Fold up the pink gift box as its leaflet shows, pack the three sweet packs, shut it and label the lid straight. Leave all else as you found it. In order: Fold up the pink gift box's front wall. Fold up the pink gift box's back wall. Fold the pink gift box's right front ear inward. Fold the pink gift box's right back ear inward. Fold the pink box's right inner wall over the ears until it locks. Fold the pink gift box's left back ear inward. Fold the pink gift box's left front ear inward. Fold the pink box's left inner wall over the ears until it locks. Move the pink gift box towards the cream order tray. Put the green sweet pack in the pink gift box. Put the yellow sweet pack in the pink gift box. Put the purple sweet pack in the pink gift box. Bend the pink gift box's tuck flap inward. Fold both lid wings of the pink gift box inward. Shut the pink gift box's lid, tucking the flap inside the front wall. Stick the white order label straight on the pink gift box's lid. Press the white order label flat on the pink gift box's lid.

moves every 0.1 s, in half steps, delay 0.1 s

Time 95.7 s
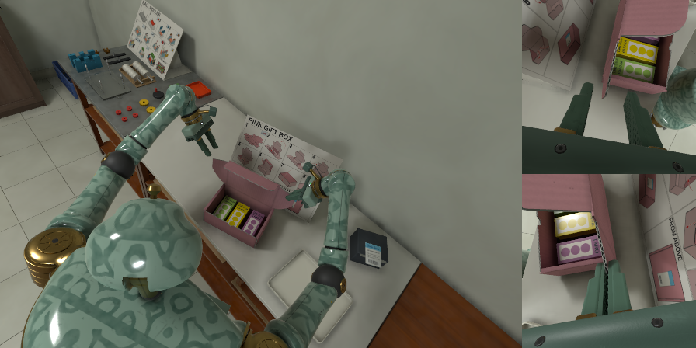C550 R559698394446580525542501591002e579685316 L486687429554580474458499409036e420673389

R498498498500500500500 L523536487502502500500
L523534487
R498498498 L521534486
L521532488500502498500
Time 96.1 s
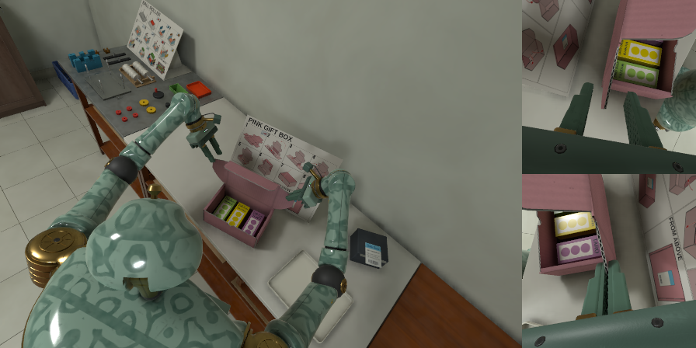C550 R559698394446580525542500591002e579685316 L491694427554580474457500410036e422679387

L512520492
L505506497500500498464
hold
L498498498
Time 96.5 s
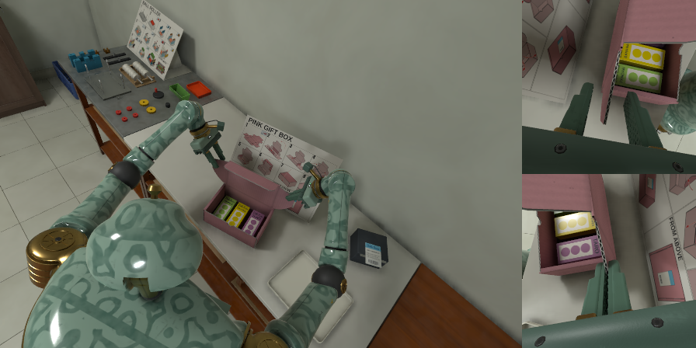C550 R559698394446580525542500591002e579685316 L493698426554580474457500410010e423681387

hold
R498498498500502500500 L498498498500498500500
R495498493500520500500 L498498491500482500500e481526492
R490498488498540500500 L495500485502460500500
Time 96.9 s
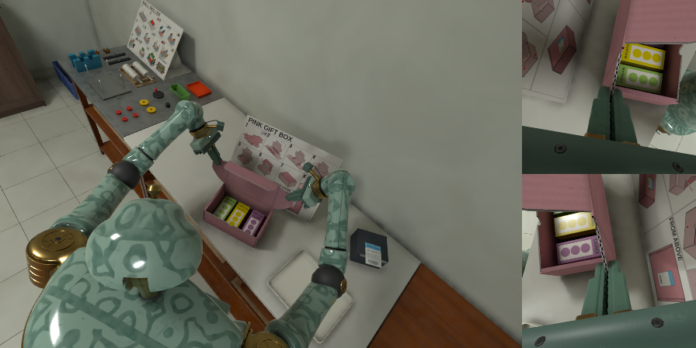C550 R558698394447580526544500590002e580687314 L493698426555580475458500409002e421683386

R483498482498564500500 L497498475502434498500
R476500480498586500500e518544447 L500498469500414498500
R467500483498600500500e509536459 L508498465500402498500e451540479
R462500488500606502500e499518485 L514498464501394496500e479526485
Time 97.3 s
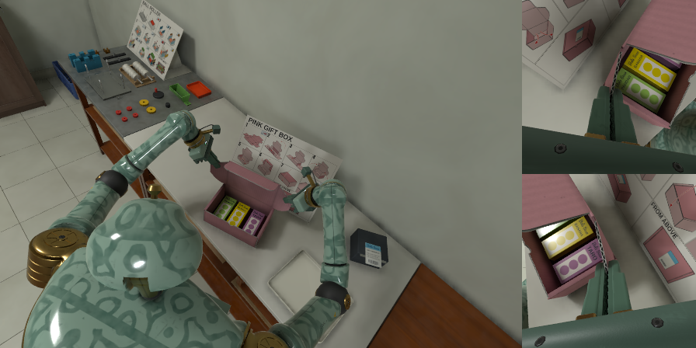C550 R555698391468581549583500555002e584695304 L492698421559580506510500400002e409693382

R460502495504602501500e487506514 L522498466504398493500e510514494
R459506499510598500500e470502536 L524502466508402490500e537508500
R459508501519586498500e458510544 L526504467514414483500e552514495
R461512500528574496500e446524540 L523508468519426478500
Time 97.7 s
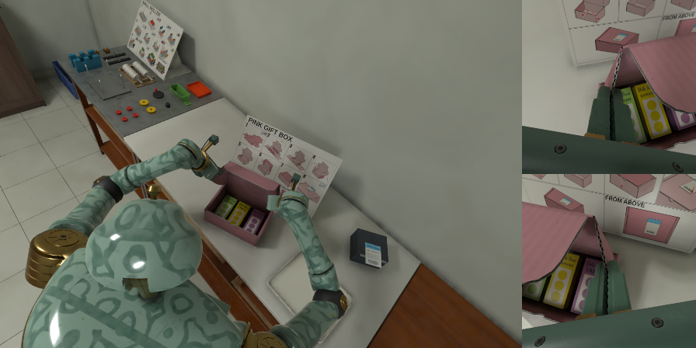C550 R548699389512577562598499483002e578696309 L495699415540577550576502435002e414695381

R465520492536554494500e452540514 L515514467526446473500
R468526485543534491500e468548487 L508520465535466471500
R474534478549514484500e502536464 L499528465543486470500
R481540475548500476500e529516451 L495534468549502474500
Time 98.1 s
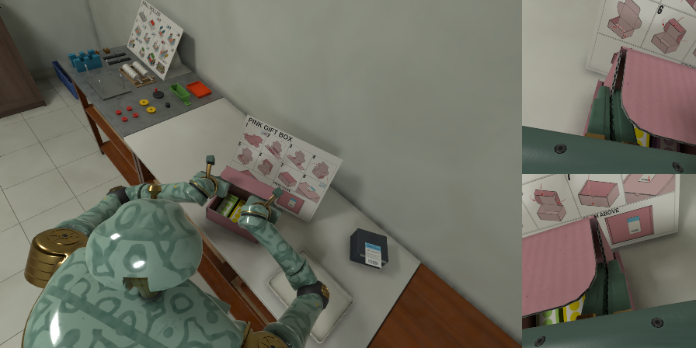C550 R543702388539560570586503449002e571703310 L497702410528560575594498467002e419703376

R485546474547490471500e540502449 L492542472552512478500
R487550477546486469500e536500457 L489544473553516483500
R490550479539486470500e523502468 L493544476550516486500
R493544486533490472500e511504480 L496538483541512488500
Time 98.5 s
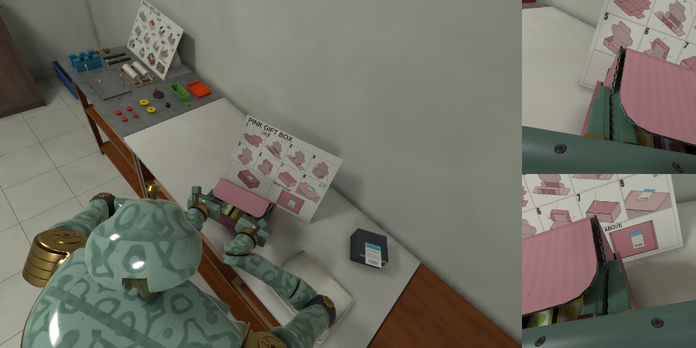C550 R540710383546523586588505452002e578705300 L494711405537523590593496463002e405707372

R493528492518492483500 L501524488524510493500
hold
R494506501498496498500
L507500495502504502500
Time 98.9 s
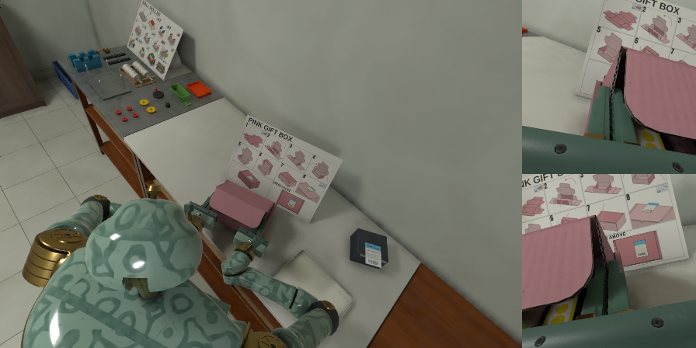C550 R540716381544503590590502456002e579706297 L493716403541503591591498459002e401708370

hold
hold
L507498495500504502522
hold
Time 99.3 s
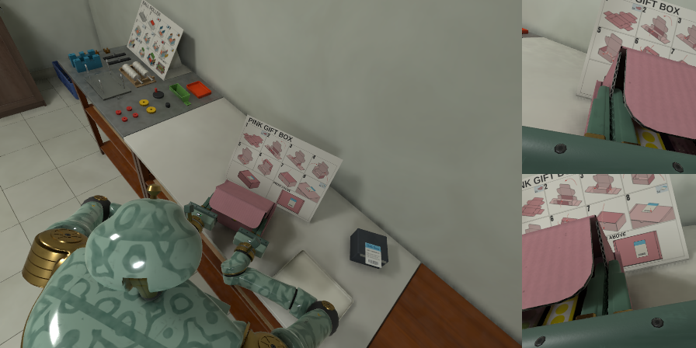C550 R540716380544503590590502456002e579706297 L493716403541502591591498459002e401708370

R496504501
hold
L498500500
L493496486
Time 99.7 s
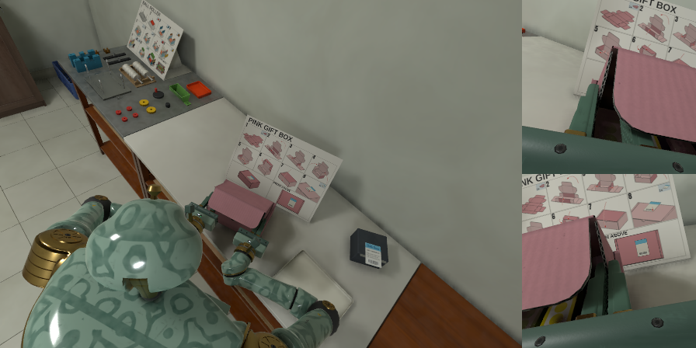C550 R539716381543503590590501457002e579706297 L494716402542503591591499458025e401708371

L484494470
L479492457
L472494457498502502492e480508488
L450490485483504511500e450476505
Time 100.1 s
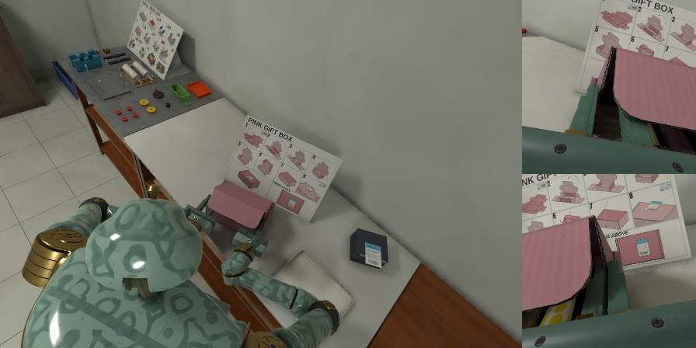C550 R539716381542503591591501458002e579706297 L490715396542503590591499458022e398710368

L434486522467508521500e422436522
L455488558450512532500e432406539
L489496578442516541510e466392552
L510494578442524549500e496386556
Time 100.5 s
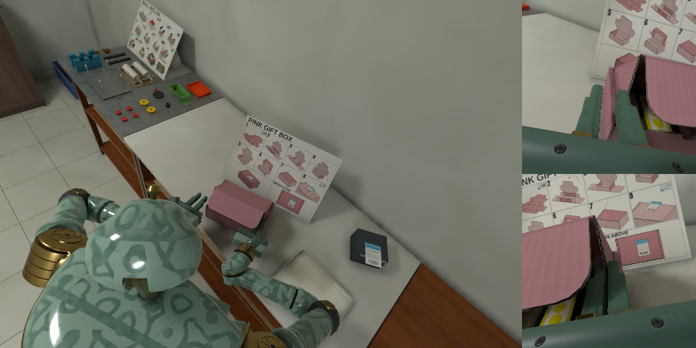C550 R539716381542503590591501457002e579706297 L481713402545534582587502451018e386693375

L512486566445532558513
L510460547451542565500
L509438526460550569510
L511438496473564570500
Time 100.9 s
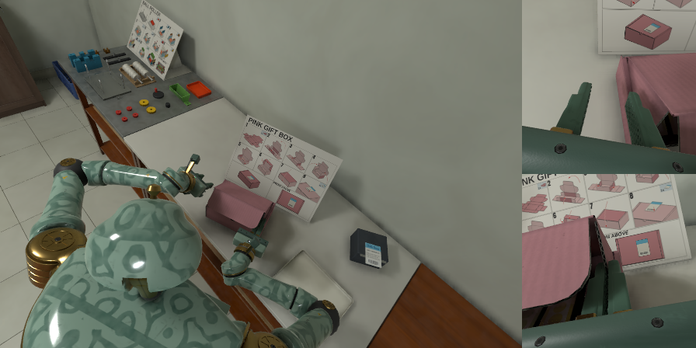C550 R539716381542503591591501458002e579706297 L483707415538577551569513429050e393670386

L522454466484574564507
L547470424494582558500
L572482393499586551500
L590492395504574540500
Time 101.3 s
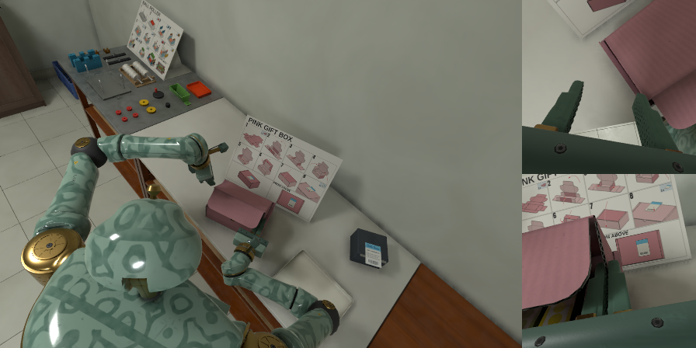C550 R539716381542503591591501458002e579706297 L491697405520594526513524404057e413657390

L598502415504558528500
L598512433504542519500e616502484
L594520445503534513500
L579536456502526509500
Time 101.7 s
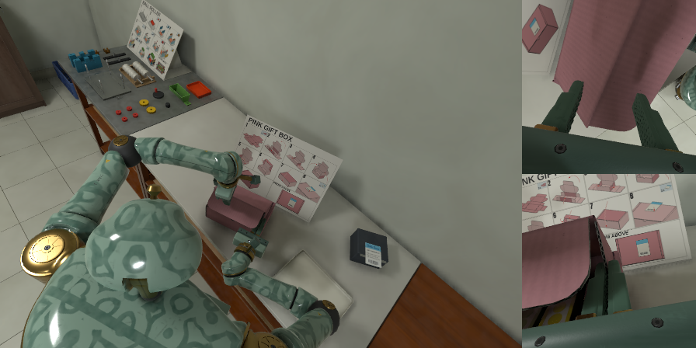C550 R539716381542503591591500458002e579706297 L511698388511597522469524408057e438655387

R500500500500502500522 L563546466501516504500
L535534481500508500500
L514514493500502498500
hold
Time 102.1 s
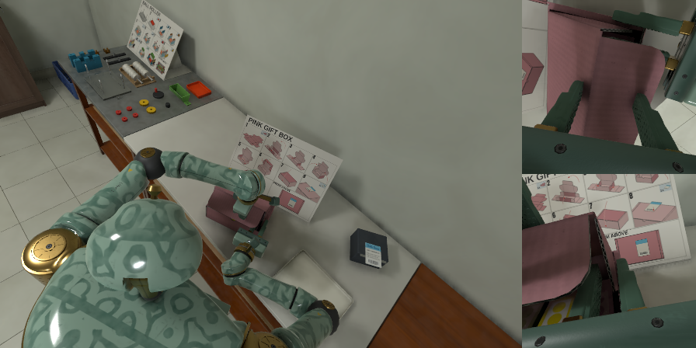C550 R539717381543503590590500457024e579706298 L522705382510597522458524412057e447660384

R498498498
R493494484
R486492468
R481492457
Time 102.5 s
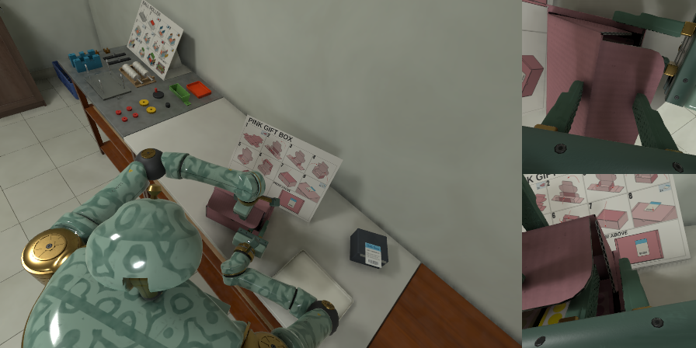C550 R538716379543503590590500457024e579708296 L522706382510597522459524412057e447660384

R482494453498500502493e498514481
R514490456484496507500e529486471
R555484465469492512496e567448457
R570486497453488517500e577418466
